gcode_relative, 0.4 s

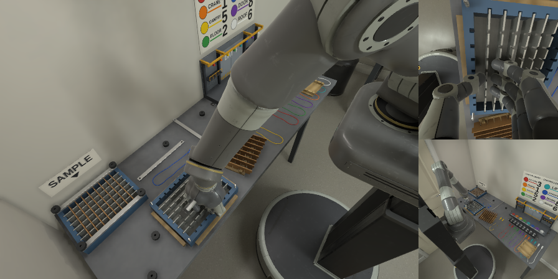R 403 358 852, 11 -2 -99, 99 -6 12, 8, tips 0 -17 174, 30 15 177, 0 15 177, -30 15 178. Base. Camera 165 565 1556, 43 -47 -77, -79 -61 -7

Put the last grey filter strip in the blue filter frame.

G91 G1 X0.1 Y-0.1 Z25.8 A0.0 B0.0 C0.0 S14.2
M100 (thumb) 0.0 1.5 -0.9
M100 (index) 0.0 -1.8 -0.3
